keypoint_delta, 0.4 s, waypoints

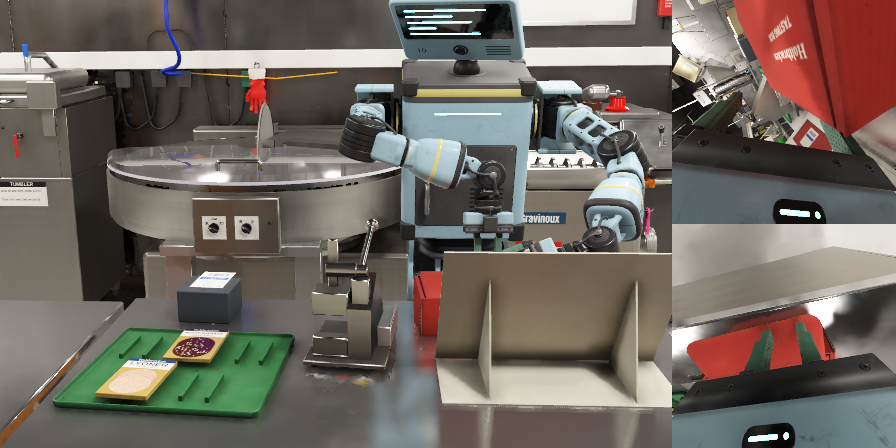R 353 550 1785, 0 98 -18, 100 0 -4, 33. L 353 531 1574, -92 38 3, 30 77 -56, 110. Base. Camera 1493, 0 24 97, 100 1 0

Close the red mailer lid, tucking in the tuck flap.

R502523529498500501498501501 L500500500 B500500500
